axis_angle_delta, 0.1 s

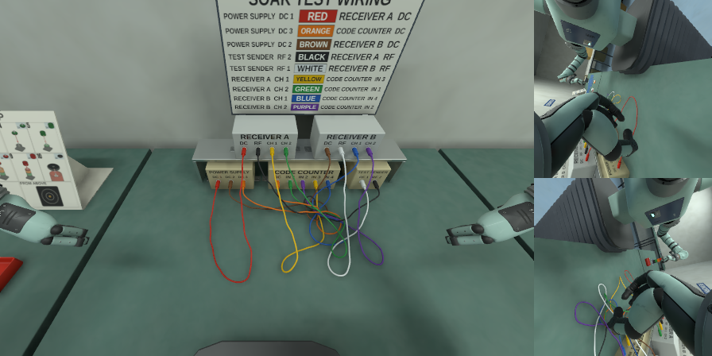R 332 -352 200, 31 12 -94, -34 94 0, 9, tips 15 24 90, 15 55 92, 5 37 62. L 332 351 200, 33 -12 -94, 34 94 0, 9, tips 15 -24 90, 15 -55 92, 6 -36 62. Base. Head 0 39. Camera 150 0 554, 68 0 -73, 0 -100 0

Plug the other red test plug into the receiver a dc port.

done
